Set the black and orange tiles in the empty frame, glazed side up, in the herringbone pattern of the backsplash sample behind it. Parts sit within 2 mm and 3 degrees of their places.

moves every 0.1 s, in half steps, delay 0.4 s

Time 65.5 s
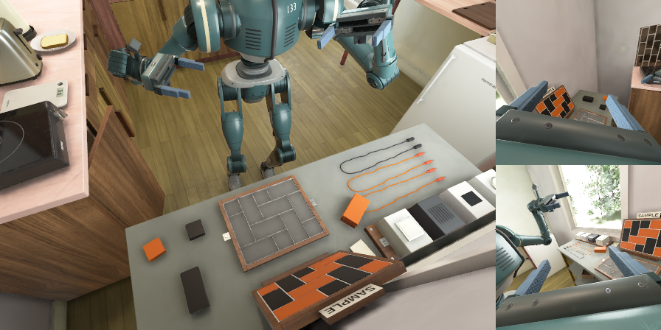C555 R468595393597508479479504402110e404638461 L557562383442506419426536556110e626622443

hold
B502498500
B506492500
B512484500
B518477500
B523472501
B526468501
B527467501
B526468500
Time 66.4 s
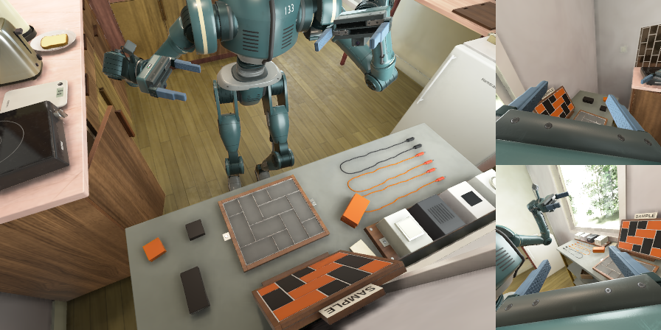C555 R465595389597508479479504402110e402638458 L553562379442506419426536556110e624622440

B524471500
B520475500
B515481501
B509489500
hold
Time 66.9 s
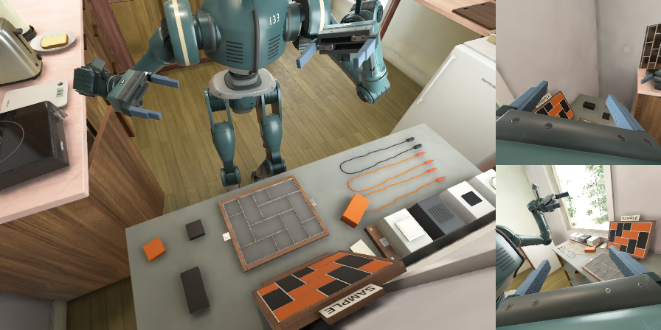C555 R453595371598508480479504402110e389638441 L541562362442506419426536556110e612622423

hold
hold
hold
hold
hold
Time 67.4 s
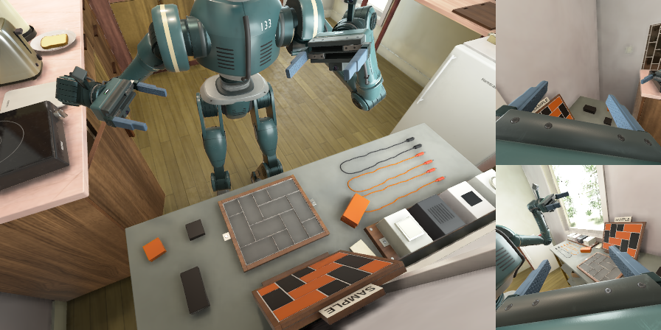C555 R447595364598508480479504402110e383638432 L535563354442506419425536556110e605622414

R500506494500504504500 L506508496504492500500
R497516486502508508486 L511520489508482500500
R495528474503510512500 L523536481512474497500
R492538462503514514475 L531552472514468497500
R492546452505516516500 L538562466516464499500
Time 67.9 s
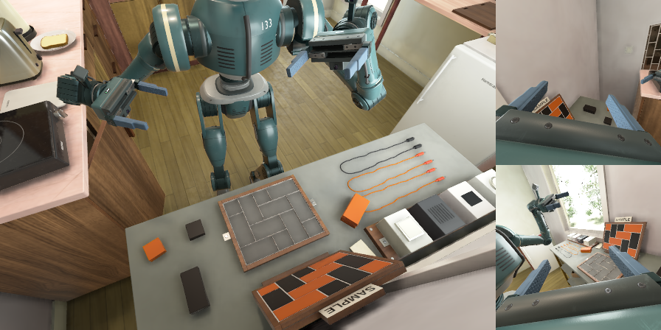C555 R448595364597508479479504402110e383638433 L536563355443506418425536556110e605622415

R491552450505516518485 L542568466518464501500
R489552450505516518500 L542570466518464501500
R489552450505516516500 L544568468516464501500
R489552448507516516500 L543570470516464503500
R489552448507516516500 L543568470516464503500
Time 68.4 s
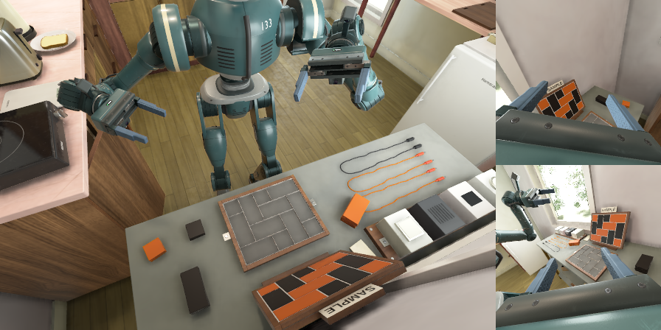C555 R446604355593521469468504405078e381636433 L543575348466517408413531538110e605624416

R489552448507516516500 L543570472516466503500
R489552450507516516500 L543570474516466505500
R489552450509516516500 L543570476516466507500e506496504
R489552448509516516500e481464475 L543568478516464507500e534460502
R489552448509516516500 L545568482514464507500e546442502
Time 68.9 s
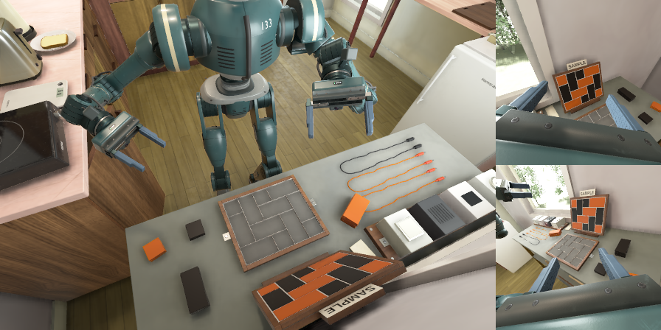C555 R444618342583536458454503411074e378631430 L555593340496531405404525512110e603629418

R489552450509516514500 L545568484514466509500e536450500
R487554449511518513500 L547568486515466511500e522464499
R489552448511518513500 L545568488515466511500e510478496
R489552448511516513500 L544570490513468511500e502492496
R487552451511516513500 L542570492513468511500e496502496
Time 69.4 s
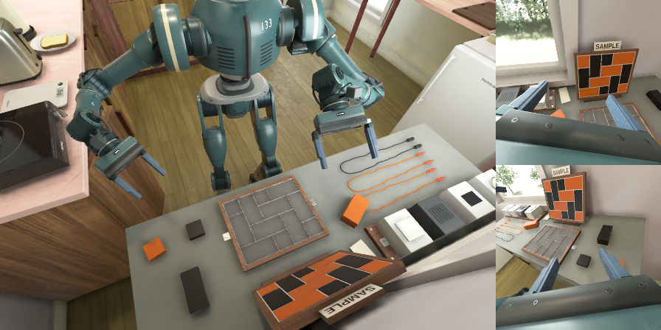C555 R441632328571550450442502419074e374623424 L566611334522545413403518484110e607625419

R487552449511516513500 L542570494511468513500e496502496
R487554451511516513500 L540568496511468513500e500494496
R489562450513516511500 L542570498511468513500e504486494
R492566452513516511500 L542570498509468514500e506482494
R494564460513516511500 L542574500509468516500e506480494
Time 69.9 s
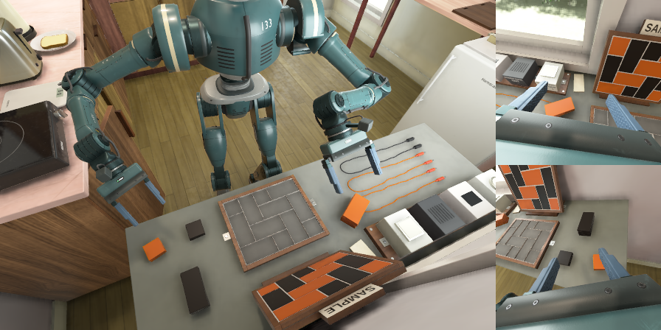C555 R438646315556563446430501428074e372614412 L578629331541558429410511457110e609620418

R494558470510514509500 L540578500507470516500e502488496
R495544480506510508500 L534576502505472516500e494506496
R497532490504506504500 L524570503505474514500
R498516496502502502500 L516552501504482510500
R498508498 L510534501502490506500
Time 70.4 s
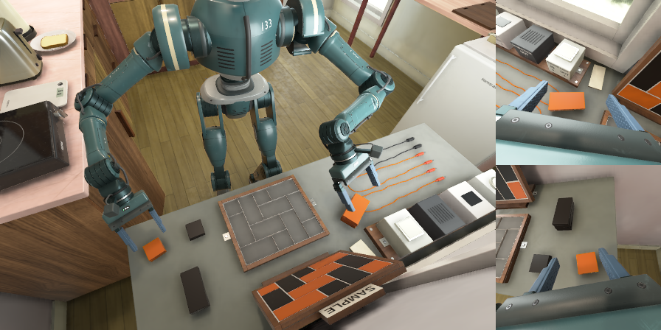C555 R436662303541574447421500439074e381623401 L589649331550569448425504434110e610617416

L504516500
L500508500
L498504500500500500500
hold
L500500500
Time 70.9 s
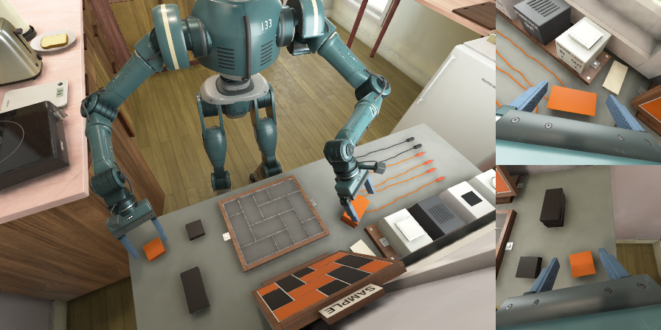C555 R435668300537576447418500442074e385627398 L594663331551575459438500422110e608620416

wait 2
R500512500
R498524500500500500495
R498530500
R498528498500500500490
R498520498
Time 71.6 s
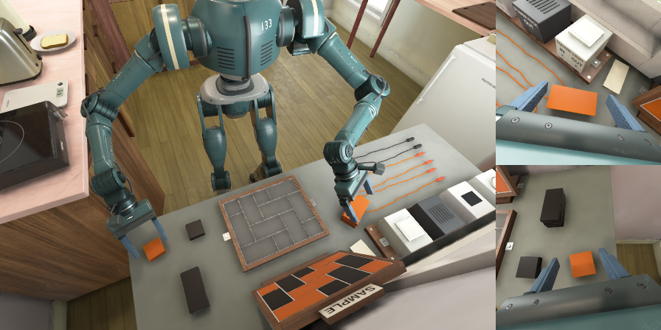C555 R435668300537576447419500442074e385627398 L594663331551575459438500422110e608620416

R500512500
R500506500
hold
hold
R500500500500500500481
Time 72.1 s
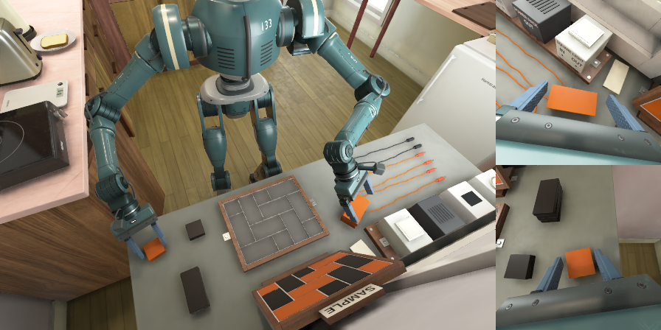C555 R435674300537576447419500442059e386629398 L594663331551575459438500422110e608620416

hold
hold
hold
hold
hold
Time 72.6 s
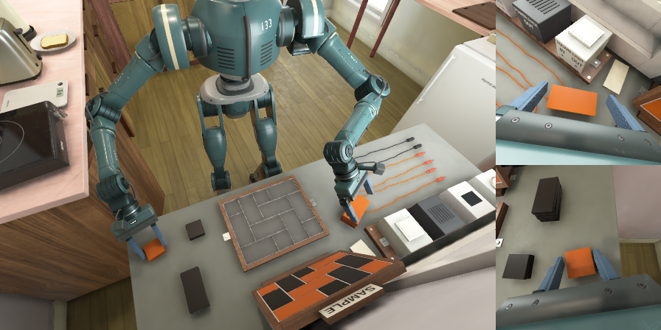C555 R435675300537576447419500442051e386630399 L594663331551575459438500422110e608620416

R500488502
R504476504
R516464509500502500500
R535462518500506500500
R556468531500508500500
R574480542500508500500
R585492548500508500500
